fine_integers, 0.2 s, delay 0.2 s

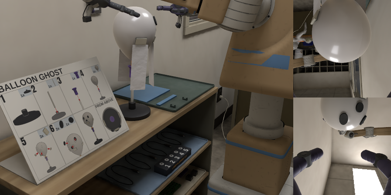R 537 -243 407, 3 100 7, -100 4 -4, 60, tips 0 -39 138, 0 38 139. L 543 85 417, 1 -86 -51, 100 2 0, 126, tips 0 101 126, 0 -102 129. Base. Camera -241 1013 560, 53 -77 -36, -82 -57 0
53713,-24338,40712,-11543,11406,11832,5996,0,-3851,13842,0,3806,13867,54342,8516,41674,15775,16008,-8963,12610,0,10116,12631,0,-10197,12919,0,0,0

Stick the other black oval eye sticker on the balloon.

53721,-24295,40695,-11549,11382,11815,5997,0,-3850,13848,0,3852,13895,54308,10054,42501,15829,16008,-9006,12610,0,10128,12619,0,-10240,12892,3,5,1
